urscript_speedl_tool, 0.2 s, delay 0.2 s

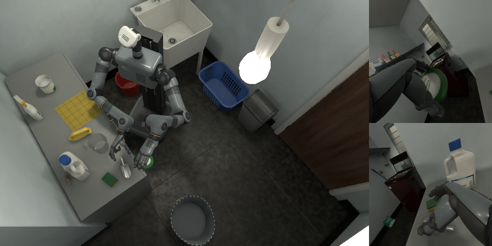R -302 1550 425, 38 53 -76, -89 0 -45, 83, tips 17 -2 124, 28 97 125, 6 98 124, -13 40 67. L -140 1327 343, -19 87 -45, 34 49 80, 96, tips 17 9 122, 30 -111 121, 6 -113 121, -18 -106 121. Base. Camera 1711, 6 92 39, 100 -7 0

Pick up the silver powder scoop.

speedl(in_tool([-0.103, 0.012, 0.063, 0.00, 0.00, 0.00]), a=5) # right
rq_move(70) # right
set_thumb([0.000, 0.013, -0.001]) # right
set_index([-0.001, -0.014, 0.000]) # right
set_middle([0.000, -0.011, 0.001]) # right
set_ring([0.000, 0.000, 0.000]) # right
speedl(in_tool([0.000, 0.000, 0.000, 0.00, 0.00, 0.00]), a=5) # left
rq_move(15) # left
set_thumb([0.000, 0.000, 0.000]) # left
set_index([0.000, 0.000, 0.000]) # left
set_middle([0.000, 0.000, 0.000]) # left
set_ring([0.000, 0.000, 0.000]) # left
set_base([0.000, 0.000, 0.00])
